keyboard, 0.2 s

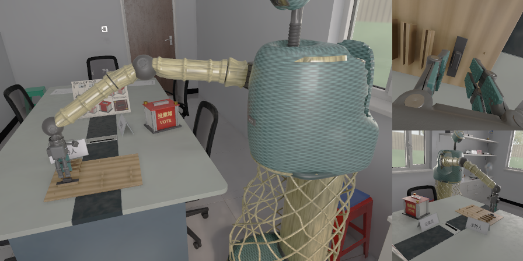R -644 693 1106, 0 100 0, 26 0 -97, 41. Base. Camera 780, -1 41 91, 100 3 0

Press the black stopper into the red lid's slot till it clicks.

> w2
